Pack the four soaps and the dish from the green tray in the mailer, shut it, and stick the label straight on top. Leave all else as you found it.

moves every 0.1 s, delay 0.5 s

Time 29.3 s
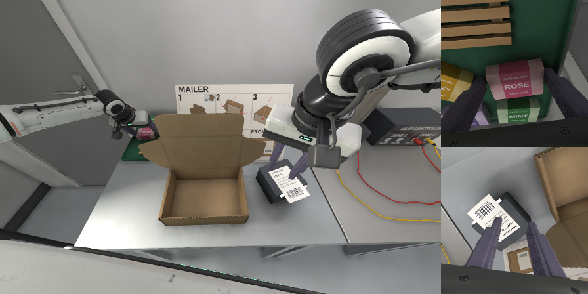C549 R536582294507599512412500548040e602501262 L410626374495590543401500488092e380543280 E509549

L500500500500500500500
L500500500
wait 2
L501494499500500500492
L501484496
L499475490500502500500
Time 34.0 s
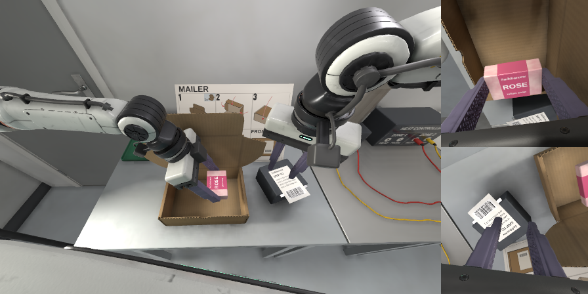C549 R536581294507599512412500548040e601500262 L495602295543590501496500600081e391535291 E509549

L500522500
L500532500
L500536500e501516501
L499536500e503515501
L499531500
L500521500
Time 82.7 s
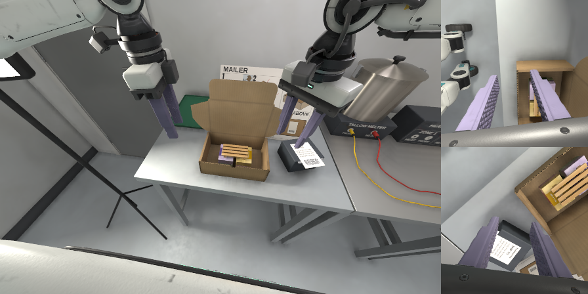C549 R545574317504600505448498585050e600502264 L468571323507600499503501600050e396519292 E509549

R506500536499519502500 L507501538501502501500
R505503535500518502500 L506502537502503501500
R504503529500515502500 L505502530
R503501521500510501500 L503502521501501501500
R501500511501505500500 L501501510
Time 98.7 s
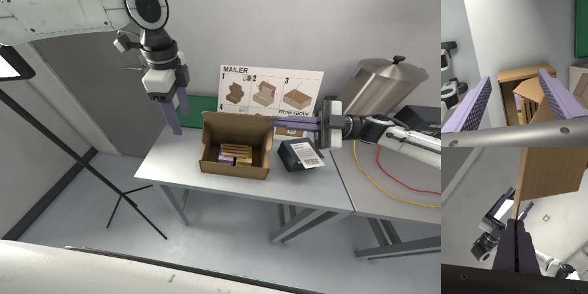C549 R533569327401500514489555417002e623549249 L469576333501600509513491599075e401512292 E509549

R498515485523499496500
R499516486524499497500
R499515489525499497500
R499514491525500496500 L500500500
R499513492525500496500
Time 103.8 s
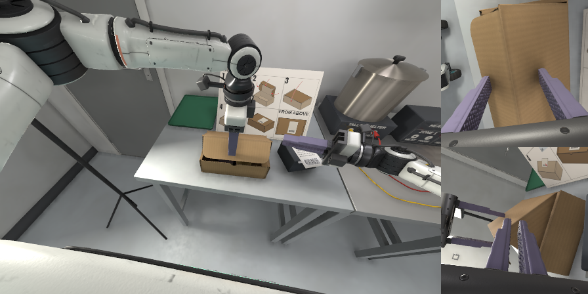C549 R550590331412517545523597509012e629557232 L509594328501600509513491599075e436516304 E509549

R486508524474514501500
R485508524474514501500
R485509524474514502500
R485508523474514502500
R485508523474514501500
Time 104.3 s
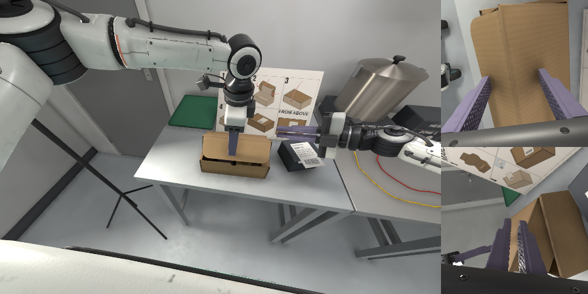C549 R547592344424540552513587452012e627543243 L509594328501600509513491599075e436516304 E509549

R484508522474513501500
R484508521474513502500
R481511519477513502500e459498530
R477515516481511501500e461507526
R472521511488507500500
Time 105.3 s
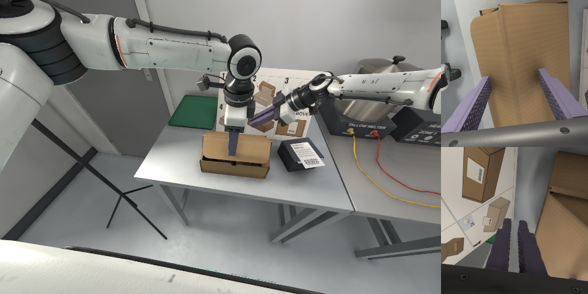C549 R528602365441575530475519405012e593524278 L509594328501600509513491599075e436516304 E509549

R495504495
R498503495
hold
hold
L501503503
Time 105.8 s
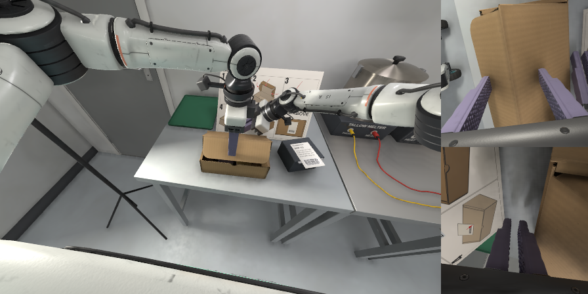C549 R513616366441575530474517405011e581532284 L509594328501600509513491599075e436516304 E509549

L501505506501499499500
L502506508
L502507509501499500500
L502508509
L502509507
L501509503504500499500
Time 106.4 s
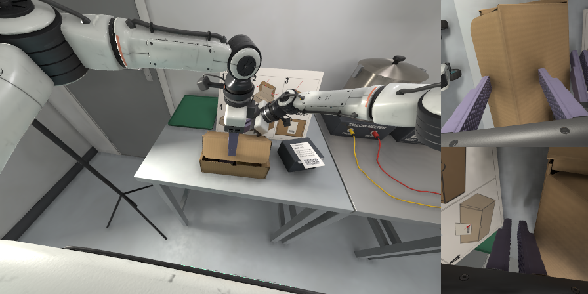C549 R513616366441575530474517405011e581532284 L509595328501600509513491599075e436517304 E509549

L500509499508500498500
L500508498510499498500
L500508497510499499500
L500508497510500499500e498493498
L500508497509500499500e499493498
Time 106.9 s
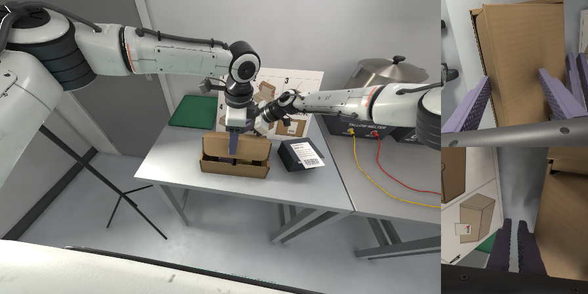C549 R513616366441575530474517405011e581532284 L509598332501600510512490599075e437519304 E509549

L499506498507500499500
L500505498505500499500
hold
hold
hold
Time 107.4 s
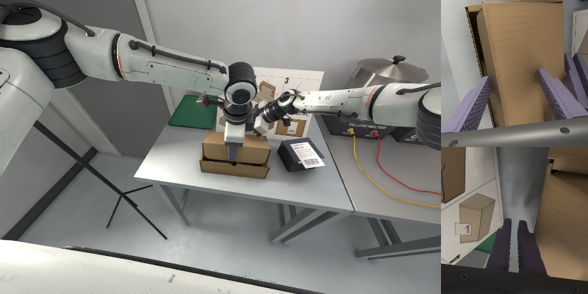C549 R513615366441575530474517405011e581532284 L509602330503596527512472595075e435516303 E509549

L500501500500500500517
hold
hold
hold
hold
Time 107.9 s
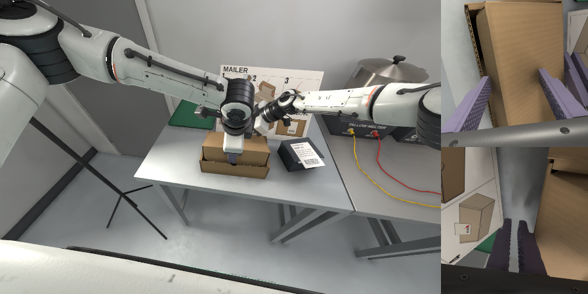C549 R513615366441575530474517405011e581532284 L509604330504594533511466594075e435516303 E509549

hold
L499500499
L499498495
L498497490
L498496487499500501500
L498500486496500501500
L499508486492500501500
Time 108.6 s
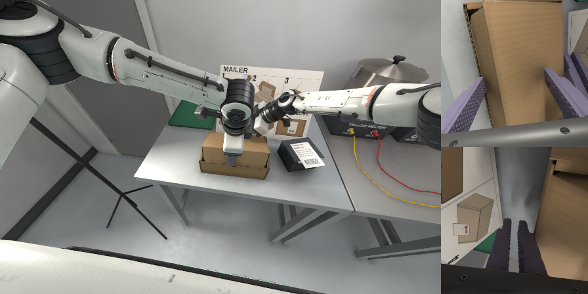C549 R512616365441575530474517405012e581532284 L509604329504594533511467594092e435516303 E509549

R503498501 L499515489488500501500
R509492508 L499520490484501502500
R520482509 L499517495485501502500
R531472503 L499512497489500501500
R539468497501500500500 L500500499494500501500
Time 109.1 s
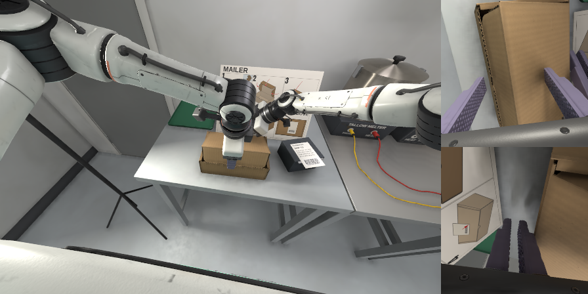C549 R512616365441575530474517405012e581532284 L508603324504595530511470595093e434516303 E509549

R541470493503499499500 L500483499e501490498
R541475490506499496500e535483477 L499472502499502500500e497484497
R541481488511499493500e537481472 L495471506500506500500
R541485487515498492500e537483468 L492477510500511501500
R541487486516498491500e537489465 L489485513499515501500
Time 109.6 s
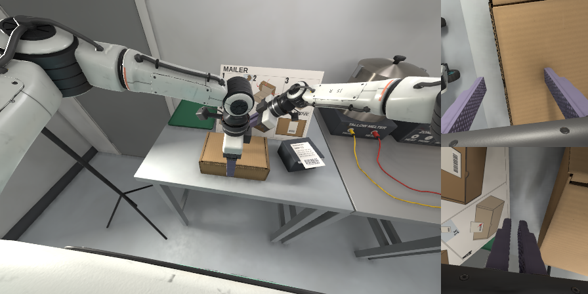C549 R523607367441575530474517405012e589526281 L508610320502600508512492599092e435523305 E509549

R541488485516498491500e536496463 L488491516499517501500
R540488485516498492500e535503461 L488494516500518501500
R535489487513498493500e529507465 L488493516500517501500
R526491491510499494500e520508474 L488493516499517501500
R516495495506499496500e512506483 L489494514499515501500
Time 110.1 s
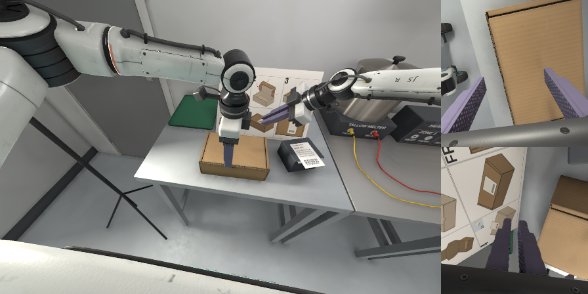C549 R543596362447574541478535409012e605518269 L506598323501600507522493597092e432517304 E509549

R507498498e505503493 L492496511500512500500
Re501501499 L495497506500507500500
R500501500 L498499503
hold
hold
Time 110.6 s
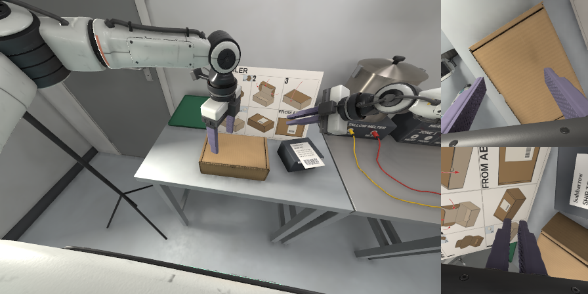C549 R564590354457567560488562422012e622520248 L499593332502600504555495583092e427518303 E509549

hold
R499501499501500500500
R497503496502499501500
R493506491503497503500
R489510486505495505500
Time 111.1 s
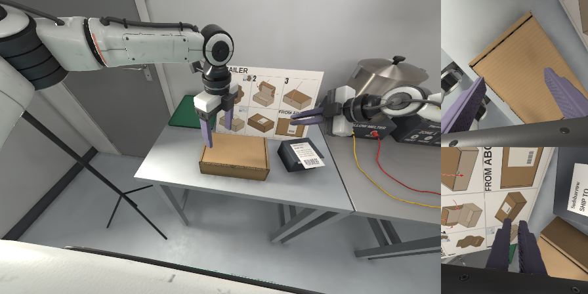C549 R565589354457567560488562423012e623520248 L497592335502600504562496578092e426518303 E509549

R488513480508494506500
R488512475511495506500e514525476
R491509471513497506500e514525470
R497506469515499504500e514527463
R506503469516502501500
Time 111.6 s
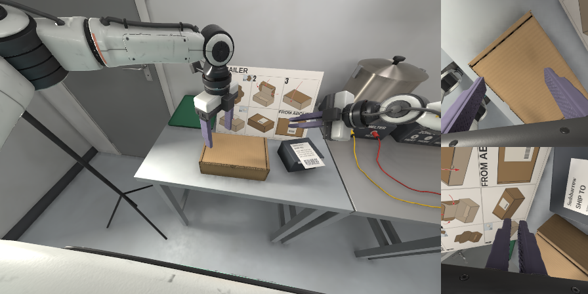C549 R562592350452562562489565425012e625524245 L497592334502600504562496578092e426518303 E509549

R514501468516506498500e509519453
R520498467514509495500e505514451
R526498467512511491500e503506451
R529499468510511487500
R529498470507511486500
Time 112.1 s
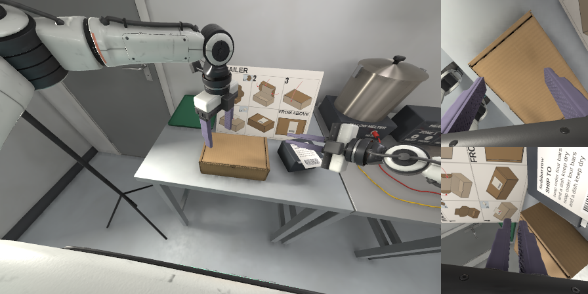C549 R560597334446541573486581444012e633538227 L497592334502600504562496578092e426518303 E509549

R527499472504510486500e496491466 Le501500500
R523500476502508487500e496490473
R517500482501506490500e496491481 L500500500
R511499489500504493500e497493488
R505500494e498495495
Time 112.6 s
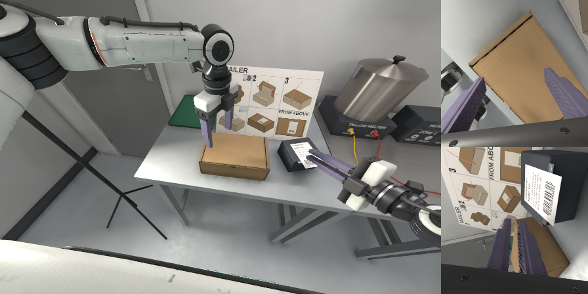C549 R574596316469532590493593465012e634540201 L497592335502600504562496578092e426518303 E509549

R502501498500501499500 L500500500500501500500
L500500500
hold
hold
R499500500500500500528
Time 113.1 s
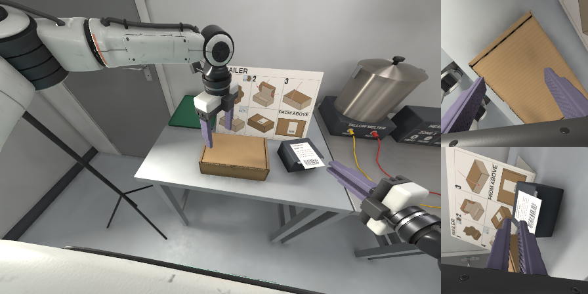C549 R583596308484534593506594466012e632537192 L497592335502600504562495578092e426519303 E509549

hold
R500500500
hold
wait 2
R499504503
R498511507
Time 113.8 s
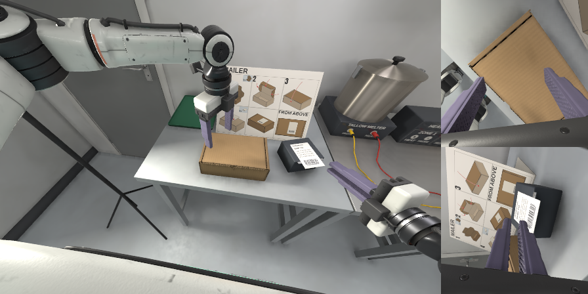C549 R583596307485534593506594466031e632536192 L497592334502600504563496578092e426519303 E509549

R498519511500499501500
R497524514
R497522516
R497516518
R497510517
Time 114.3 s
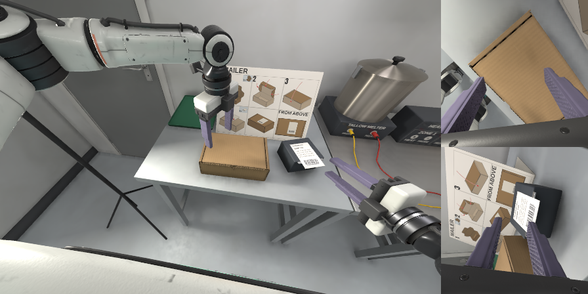C549 R582598309485534593506594466040e633538195 L497592334502600504563495578092e426519303 E509549

R498506513
R499503508
hold
hold
hold
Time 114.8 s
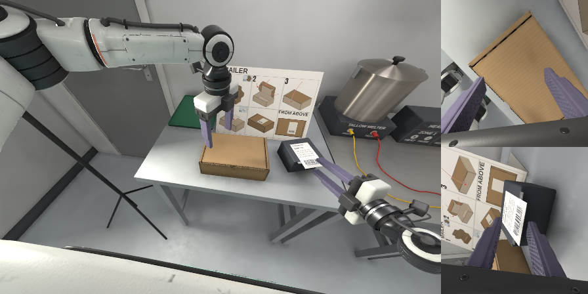C549 R581608318483534593505594467040e634544209 L497592334502600504563495578092e426519303 E509549

hold
R500500500500500500460 L500500500500500500460
L500500500500500500460
L500500500500500500460
L500500500500500500460
L500500500500500500465
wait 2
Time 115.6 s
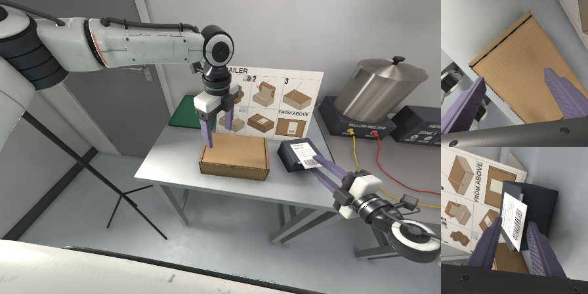C549 R580609320484534593505594466040e634545211 L497592334502600504563495578092e426519303 E509549

hold
R500500500
R499495498 L500500502500504500500
R499487497 L499499505500509501500
R499477496 L498498507500513501500
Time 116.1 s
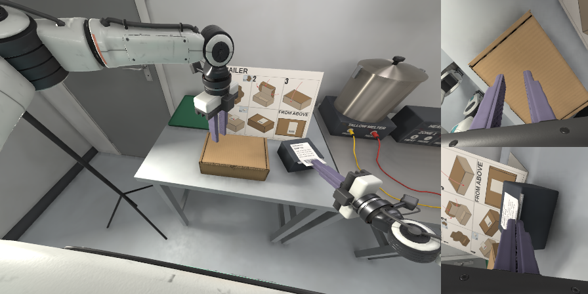C549 R581609320484534593505594467000e634545211 L497592334502600504563495578029e426519303 E509549

R500469498 L499498508500515500500
R496467505498502500500 L499499508499516501500
R490470512496504500500 L498499508499517501500
R480479521493508500500 L498499509500517500500
R473488528490512500500 L498499509500516501500
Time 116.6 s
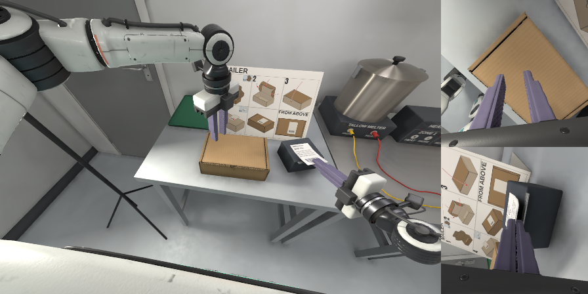C549 R580605319484534593505594466000e634544209 L497592336502600504570496572029e426519303 E509549

R468493530488513499500 L498499509500516501500
R467494528488513499500 L498499509500516500500
R464494521490512500500 L498499509500516501500e503499499
R461495514491509500500e462494567 L498498509500516501500
R457496506494505500500e461494555 L499498508499516501500
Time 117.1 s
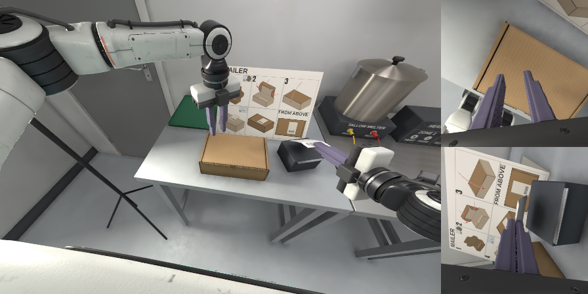C549 R572590328494543590501590457000e633543221 L496591341501600502590498544029e428521304 E509549

R453497500496502500500e462497545 L498498508499516501500
R451499495497500500500e461498539 L498499508500516500500
R450499493497500501500 L499499508500516500500
R450500491497500501500 L499499507500513501500
R452500491497500500500 L499499505500509501500
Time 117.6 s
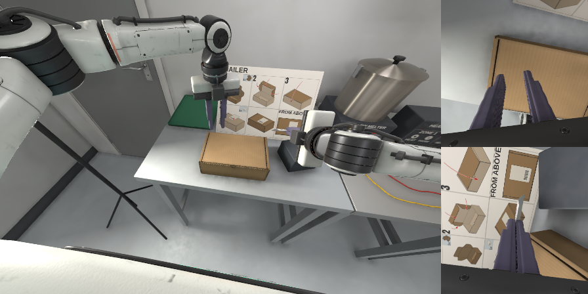C549 R551586338510559580492581442000e616541261 L495590346501600501599499514029e431522304 E509549

R461500493
R473500495499500501500
R487500498
hold
R500500500500499500500
